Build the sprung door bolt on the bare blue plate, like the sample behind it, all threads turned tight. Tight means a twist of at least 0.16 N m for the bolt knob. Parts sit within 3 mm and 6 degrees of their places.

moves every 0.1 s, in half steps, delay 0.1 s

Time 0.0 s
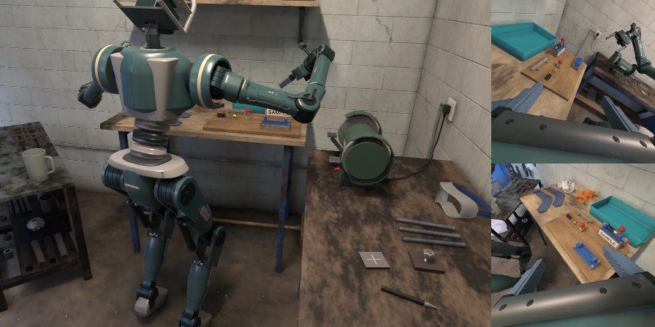C525 R548584646446560559561480576110e553586552 L411584700591540494504475403110e328608653

hold
B505500498
B517501494
B532502489
B545503484
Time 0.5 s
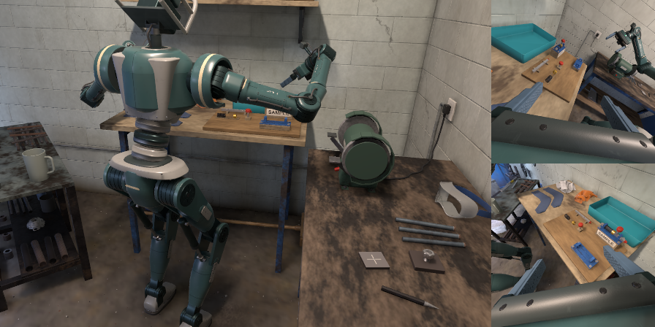C525 R550584648447560560562479576110e554586554 L414584704591540493503475403110e330608657

B553504482
B553504482
B546503484
B536502487
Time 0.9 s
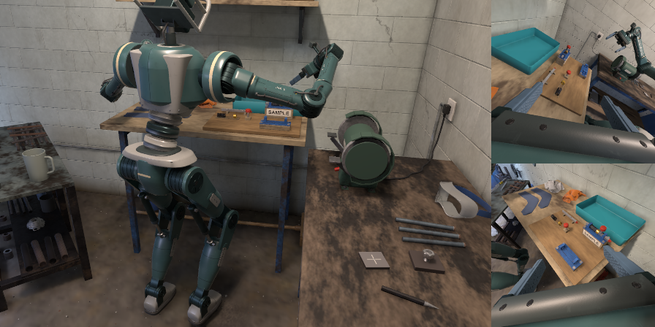C525 R563584663450560562566480572110e561586567 L430584726591540488498475403110e342607681

B520501493
hold
hold
hold
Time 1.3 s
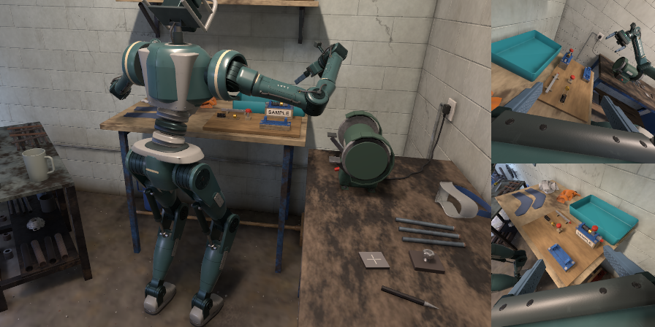C525 R568584668451560563567480571110e565586573 L435584733591540486496475403110e349607693

hold
hold
hold
R491508508497500497460 L508512497502502504460
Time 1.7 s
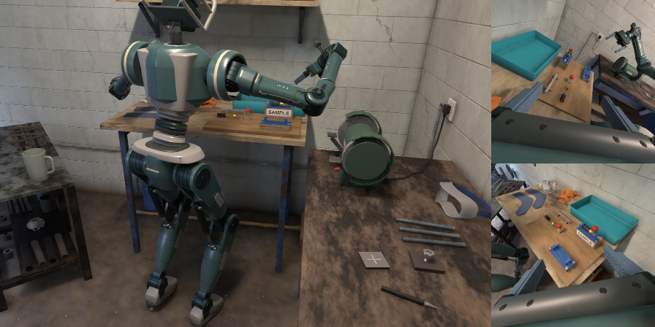C525 R567584667451560563567480571110e564586573 L435584732591540486496475403110e349608693

R480518520491500492460 L518528494505504510460
R461532535482502487460 L532550491508506518460
R445544548476502485460 L544570486512508526460
R436552556472502481464 L553584482515510532460
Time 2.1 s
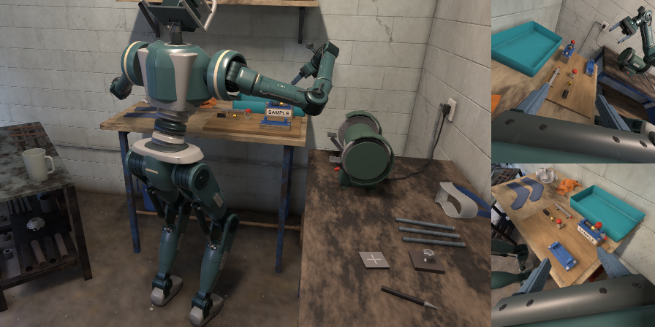C525 R561589673456569557567482572082e565587577 L440592731586550485495479402084e350607694

R433556559472502478500 L553590482515510534467
R429556560472502478500 L553590482515510534500
R429554557470502479500 L554588483514510533500e554514520
R427554556475502481500 L555588482514510533500e562516520
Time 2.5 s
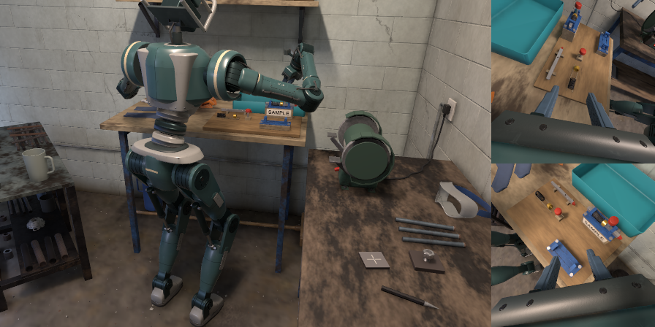C525 R546601686469586540565488575051e564589594 L453612726569571486491489401048e357608698

R427554556476502482500 L554588483515510534500e564514518
R427552556478502483500 L550582485515510532500
R425550556478502483500 L546574487513510527500
R426550555478502483500 L533554489510506522500
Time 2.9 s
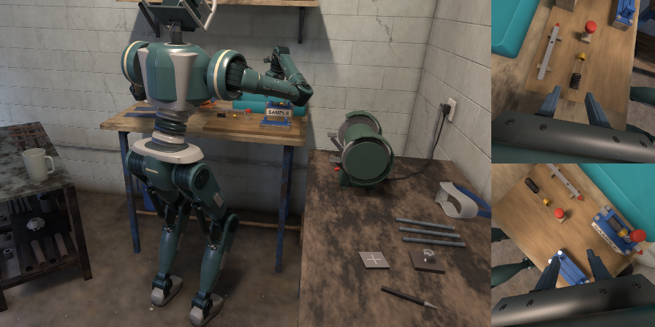C525 R528615700484596521565494576051e555589620 L465632722546588491484498401047e374611703

R424550554476502482500 L521534491507504514500
R428546549478502483500 L508514497503502505500
R435542544481500486500
R451532535485500490500
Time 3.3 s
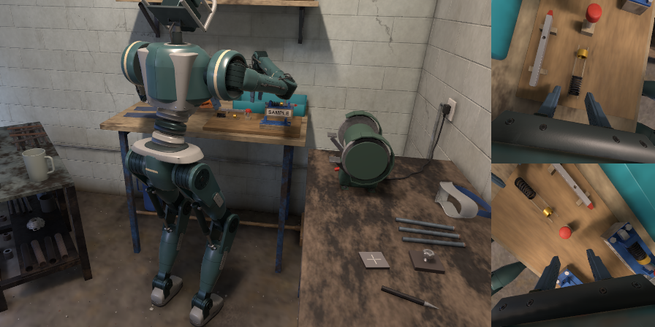C525 R514624710496600506565498576051e544588636 L468637721540591493482500402047e378612703

R472518520491502495500
R486508509497500497500 L500500500
R496502502
hold
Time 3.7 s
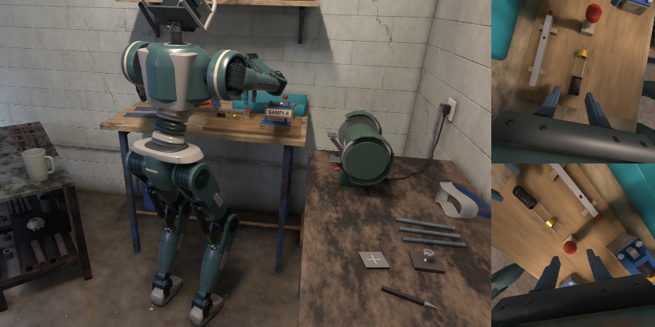C525 R508627714500600500565500576051e534587645 L468637721540591493482500402047e378612703

hold
R497512500 L504510495
R493524499 L509520492
R490538499 L514532491
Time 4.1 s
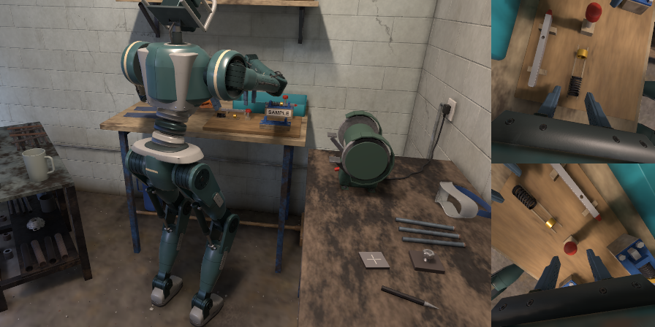C525 R508629714500600500565500576051e534587644 L469638720540591493482500402047e378612703

R492544501502502501491 L517538493500502500490
R497540500e494528495 L514534496
R500530500500500500500e494520498 L511524496
R500516500 L507514498
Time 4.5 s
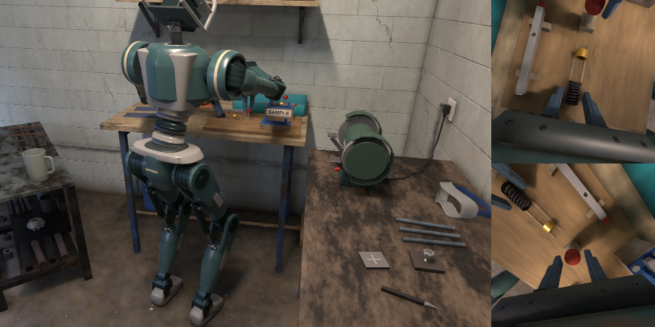C525 R507638714500600500566500575042e533593643 L472646719540591492481500402037e380615701

hold
hold
R500500500500500500460 L498500499500500500463
R500500500500500500460
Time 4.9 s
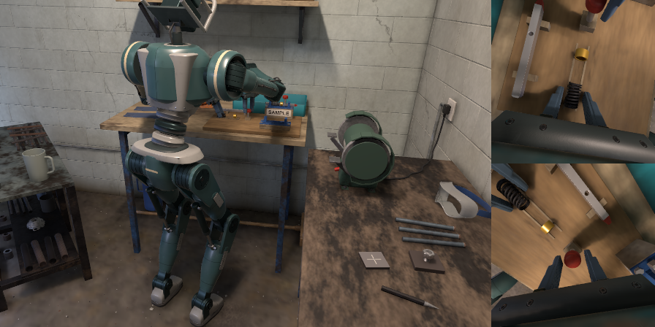C525 R507639714500600500565500576037e533593643 L473647719540591492481500402037e381616701

R500500500500500500467
hold
R498498499
R500490500
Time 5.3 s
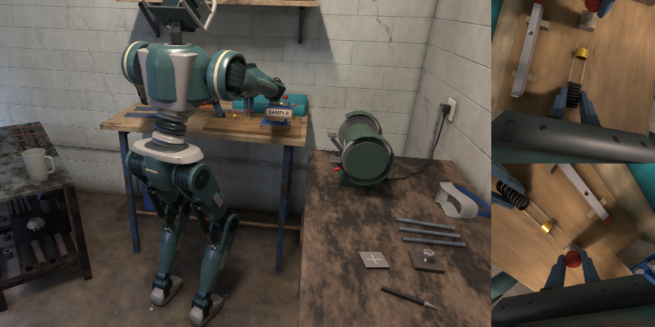C525 R507639714500600500566500576028e533593643 L472647719540591492481500402024e380616701

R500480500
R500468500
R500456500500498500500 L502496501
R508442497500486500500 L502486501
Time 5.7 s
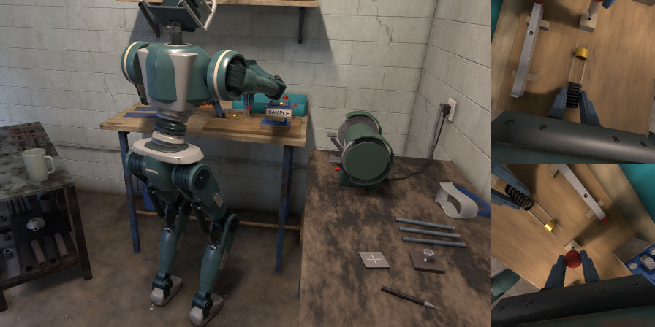C525 R506634714500600500565500576028e533591644 L472647719540591492481500402024e380616701

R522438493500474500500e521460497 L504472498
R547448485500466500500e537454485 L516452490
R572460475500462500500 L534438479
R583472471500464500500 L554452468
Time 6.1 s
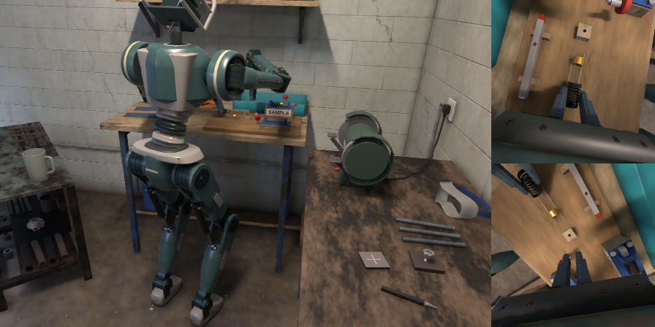C525 R516621710500600501545500589002e541581640 L476637717540591493481500402024e385613704

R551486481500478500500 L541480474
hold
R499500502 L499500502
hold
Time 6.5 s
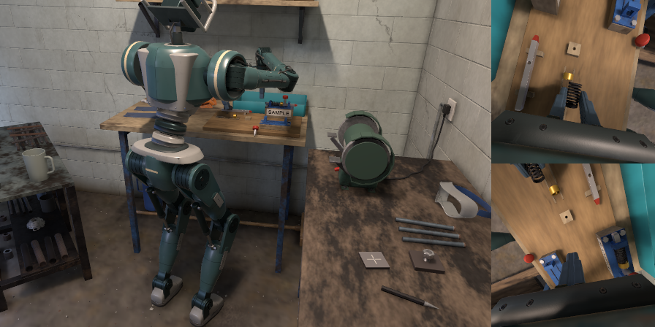C525 R523619708500600501536500593000e545580637 L481634713540591492481500402024e390612704

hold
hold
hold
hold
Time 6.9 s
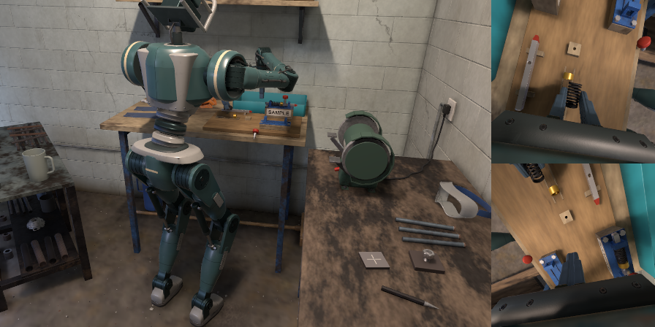C525 R523619708500600500536500593000e545580637 L481634713540591492481500402024e390612704

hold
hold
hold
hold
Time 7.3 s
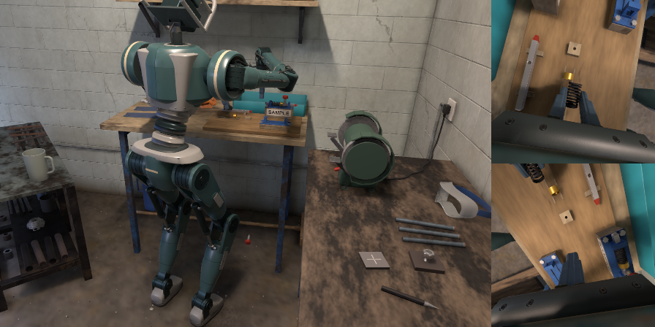C525 R523619708500600500536500593000e545580637 L481634713540591492481500402024e390612704

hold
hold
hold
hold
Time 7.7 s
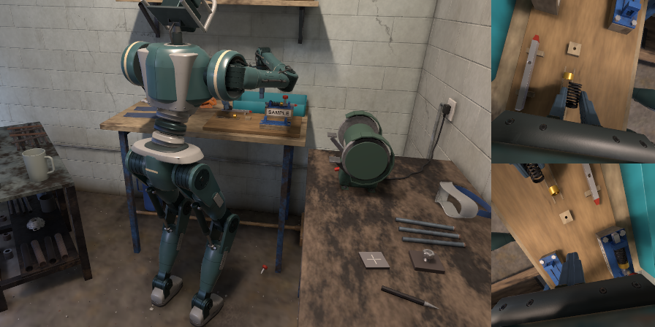C525 R523619708500600500536500593000e545580637 L481634713540591492481500402024e390612704

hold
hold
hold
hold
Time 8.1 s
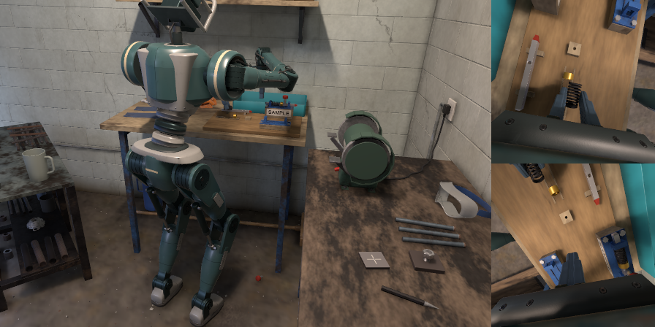C525 R523619708500600500536500593000e545580637 L481634713540591492481500402024e390612704

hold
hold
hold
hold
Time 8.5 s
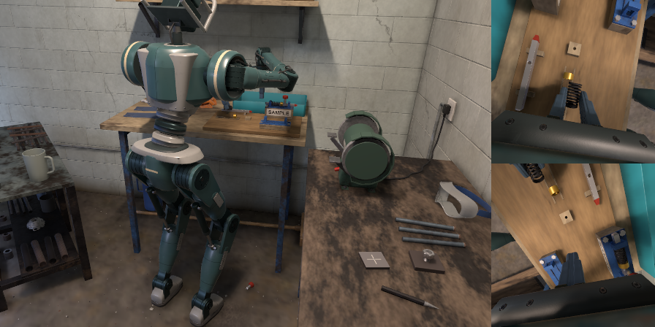C525 R523619708500600500536500593000e545580637 L481634713540591492481500402024e390612704

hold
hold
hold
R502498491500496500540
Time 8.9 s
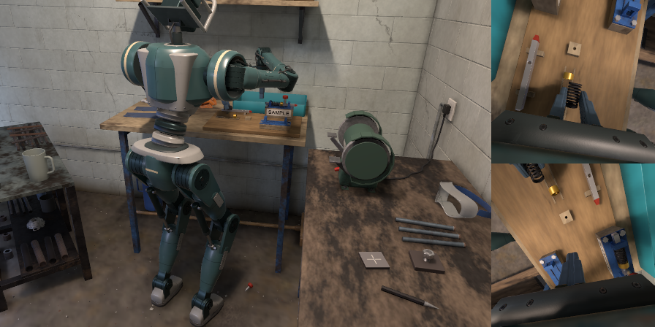C525 R523619708500600500536500593000e545580637 L481634713540591492481500402024e390612704

R507498480501490498540e520492480 L501500498
R512498462501480498540e532484469 L507498495
R517496446500474497540 L516498490
R521496436500468497540 L533496481
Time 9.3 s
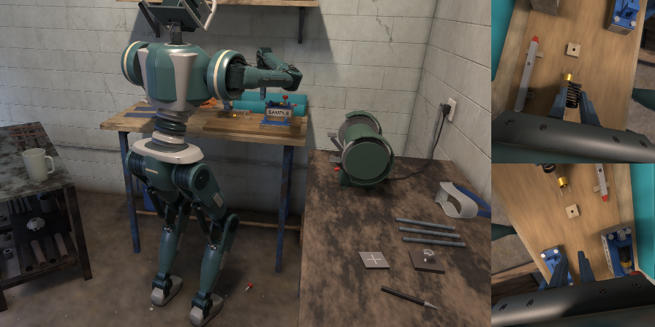C525 R525618702501600501526499597024e549579633 L482634713540591492481500402024e391612704

R524494433500466497532 L549496471
R523494430500466497500 L561496463
R523496430501464496500 L569494460
R523496430501464496500 L574496458
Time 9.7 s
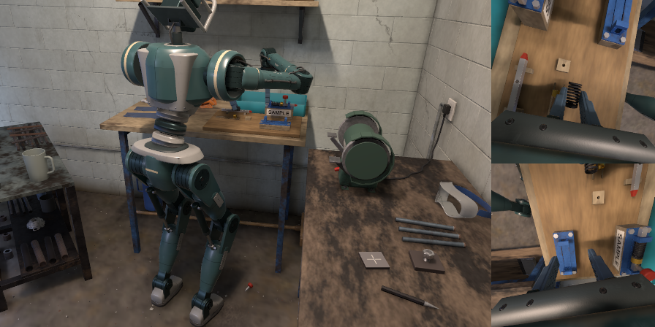C525 R530617687503600502500498600060e558578620 L494633706540591492481500402024e400612704

R523494430500466497500 L574496458
R523494430498466496500 L573496455e571494479
R523496430500464494500 L575494456e572492475
R522496432501464496500 L575494456
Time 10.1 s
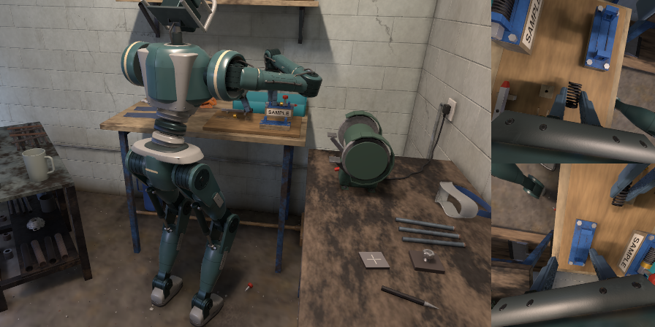C525 R535616671506600504473498596060e564578605 L510632696540592492481500402024e416610701

R522494432500466497500 L572494457
R523494430500466497500 L572494457
R523496430500464497500 L572496457498498499500
R522496432500464497500 L565496461
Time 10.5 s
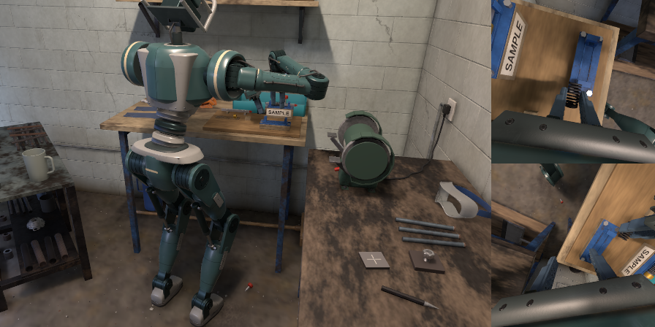C525 R540615656507600507448498585060e567576588 L526631686540592492481500402024e431606695

R521496433500466494500 L553496469
R521494436500468494500 L537496479
R519494442500470497500 L522498487
R513496458498478499500 L510498495
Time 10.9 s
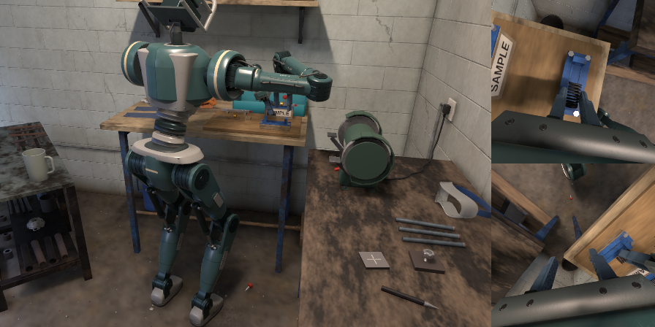C525 R545614642508599509428499569060e566572569 L536630680540591492481500402024e441602689

R508498475498488499500
R504500490500494500500
hold
hold
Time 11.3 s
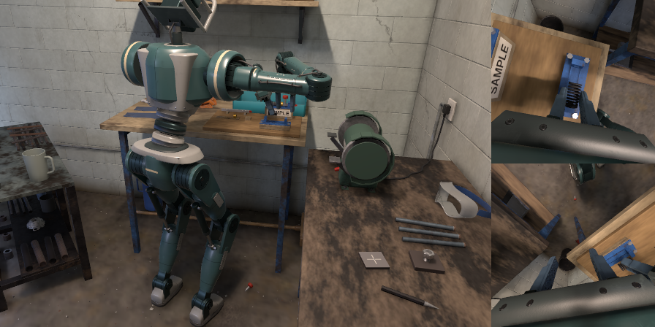C525 R546613637507599509422500562060e564570560 L537630680540591492481500402024e442601688

hold
L500518500
L499534502500502500500e497518492
L495540503e491524492
L495534503
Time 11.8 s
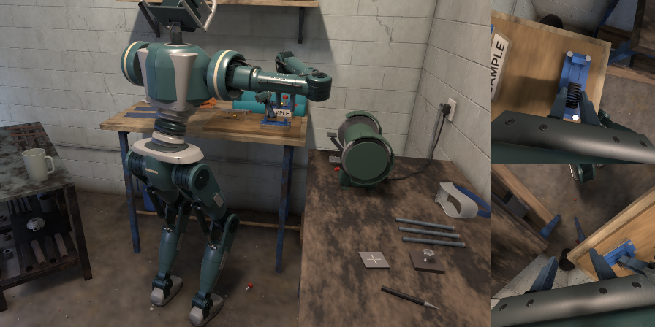C525 R546613637507599509422500563060e564570560 L537634680540591492481500402024e442603687

L496522502
L498510499500500500520
hold
hold
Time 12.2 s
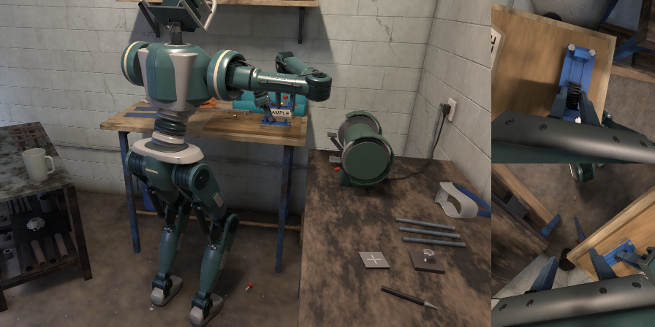C525 R546613637507599509422500563060e564570560 L536639680540591492481500402025e440606687

hold
hold
hold
L499498502
L493486502
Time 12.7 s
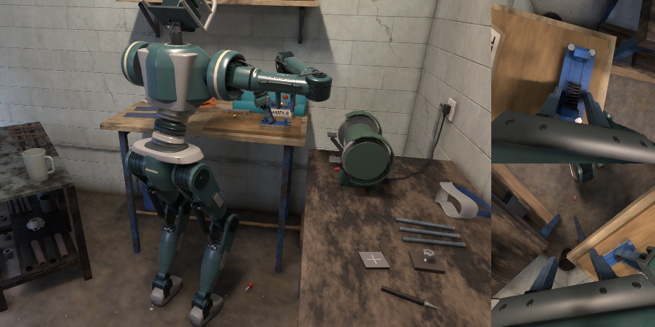C525 R546613637507599509422500563060e564570560 L536639680540591492481500402044e440606687

L485472505
L463458518
L441454531498500499503
L424472548500500497500
